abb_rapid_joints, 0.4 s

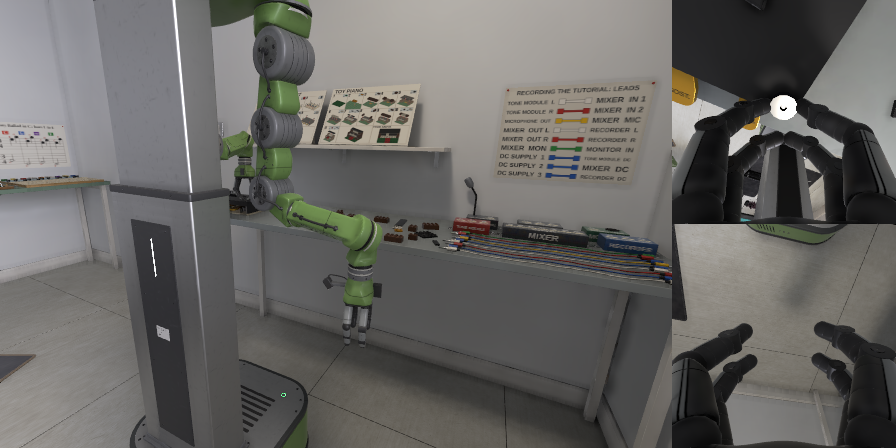R joints 101 -11 -10 105 149 101 35, 36 -435 660, 0 0 -100, 98 22 0, 60, tips 18 -38 147, 18 38 147, -18 38 147, -18 -38 147. L joints 16 -10 72 38 133 131 -128, 489 313 867, -7 -3 -100, 43 -90 0, 21, tips 19 18 146, 18 -19 147, -18 -7 143, -18 8 143. Torso joints 727. Base. Camera -608 -677 1107, 87 42 -24, 44 -90 2
T_ROB_R: MoveAbsJ [100.9,-10.8,-10.3,105.3,148.7,101.5,35.2], vmax, fine, tool0;
T_ROB_R: g_MoveTo 60.0;
T_ROB_R: Set_thumb [18.4,-38.1,146.6];
T_ROB_R: Set_index [18.4,37.9,146.8];
T_ROB_R: Set_middle [-18.4,37.9,146.8];
T_ROB_R: Set_ring [-18.4,-37.9,146.8];
T_ROB_L: MoveAbsJ [16.3,-10.2,72.4,37.6,133.0,131.1,-128.2], vmax, fine, tool0;
T_ROB_L: g_MoveTo 20.6;
T_ROB_L: Set_thumb [18.8,17.5,146.4];
T_ROB_L: Set_index [18.4,-19.1,147.0];
T_ROB_L: Set_middle [-18.4,-7.1,143.3];
T_ROB_L: Set_ring [-18.4,7.9,143.2];
Set_torso [727.0];
Set_base [0.0,0.0,0.0];

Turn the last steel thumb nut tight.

T_ROB_R: Set_thumb [18.4,-38.6,146.6];
T_ROB_R: Set_index [18.4,38.2,146.8];
T_ROB_R: Set_middle [-18.4,38.2,146.8];
T_ROB_R: Set_ring [-18.4,-38.2,146.8];
T_ROB_L: MoveAbsJ [16.3,-11.8,77.0,33.0,133.2,127.4,-157.0], vmax, fine, tool0;
T_ROB_L: g_MoveTo 21.9;
T_ROB_L: Set_thumb [18.8,19.0,146.5];
T_ROB_L: Set_index [18.4,-20.4,147.0];
T_ROB_L: Set_middle [-18.4,-7.6,143.7];
T_ROB_L: Set_ring [-18.4,8.2,143.5];
